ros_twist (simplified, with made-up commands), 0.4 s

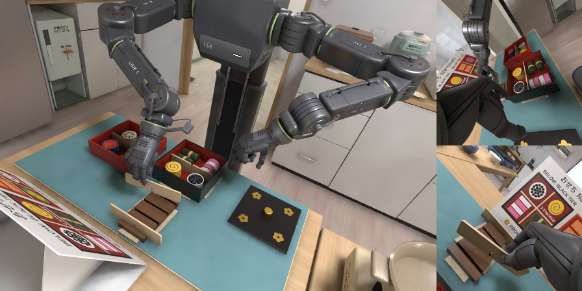R 575 63 807, 2 1 -100, 98 18 2, 0, tips 13 34 105, 14 46 106, 6 37 56, -8 35 50, -18 34 46. L 418 260 871, 0 0 -100, -43 90 0, 37, tips 13 -5 105, 12 -73 105, 5 -36 62, -8 -34 55, -18 -33 50. Base. Camera 927 381 1281, -75 -31 -59, -48 86 17

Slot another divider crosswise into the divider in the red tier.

right_twist: {linear: {x: -0.085, y: -0.148, z: 0.073}, angular: {x: 0.07, y: 0.00, z: 1.17}}
right_gripper: {position: 0.000}
right_thumb: {thumb_x: 0.000, thumb_y: 0.000, thumb_z: 0.000}
right_index: {index_x: 0.000, index_y: 0.000, index_z: 0.000}
right_middle: {middle_x: 0.000, middle_y: 0.000, middle_z: 0.000}
right_ring: {ring_x: 0.000, ring_y: 0.000, ring_z: 0.000}
right_little: {little_x: 0.000, little_y: 0.000, little_z: 0.000}
left_twist: {linear: {x: 0.000, y: -0.001, z: 0.001}, angular: {x: 0.00, y: 0.00, z: 0.00}}
left_gripper: {position: 0.037}
left_thumb: {thumb_x: 0.000, thumb_y: 0.000, thumb_z: 0.000}
left_index: {index_x: 0.000, index_y: 0.000, index_z: 0.000}
left_middle: {middle_x: 0.000, middle_y: 0.000, middle_z: 0.000}
left_ring: {ring_x: 0.000, ring_y: 0.000, ring_z: 0.000}
left_little: {little_x: 0.000, little_y: 0.000, little_z: 0.000}
cmd_vel: {linear: {x: 0.000, y: 0.000}, angular: {z: 0.000}}
